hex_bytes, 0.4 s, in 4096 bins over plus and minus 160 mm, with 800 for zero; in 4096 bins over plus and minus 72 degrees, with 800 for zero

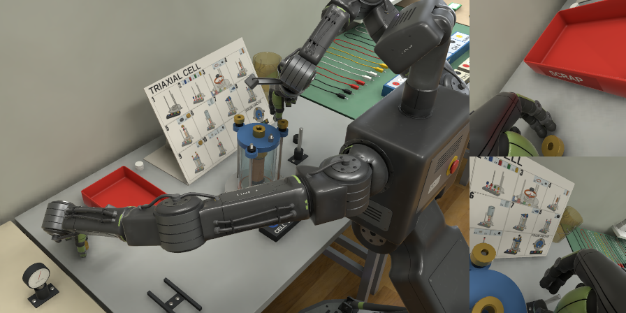R 118 733 1110, 1 100 6, -13 -6 99, 19, tips 21 40 120, 23 73 126, 6 73 125, -10 40 66, -22 39 59. L -371 951 857, 1 100 0, 31 0 -95, 38, tips 15 -20 124, 24 -73 125, 6 -73 125, -10 -40 66, -22 -39 59. Base. Camera 965, 0 62 79, 100 -1 0

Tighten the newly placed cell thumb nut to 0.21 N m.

8008008008008008004E67CA7F37E78008008008008008008008008008008008008008008008008008009BC800800800800800800800800800800800800800800800800800800
